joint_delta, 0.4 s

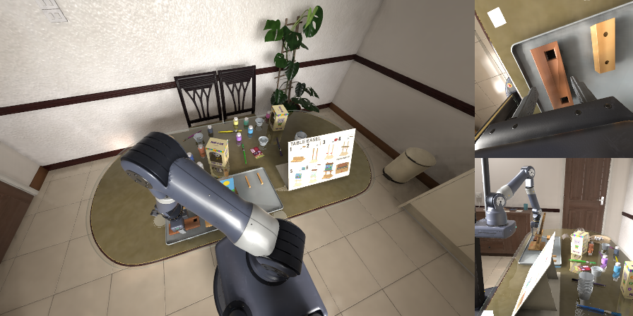R joints -50 59 97 1 24 -40, 319 314 55, -1 0 -100, 100 0 -1, 68. Torso joints 592. Base. Camera 14 133 852, 60 -19 -78, -29 -96 0

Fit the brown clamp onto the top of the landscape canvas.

R501527491493475501500
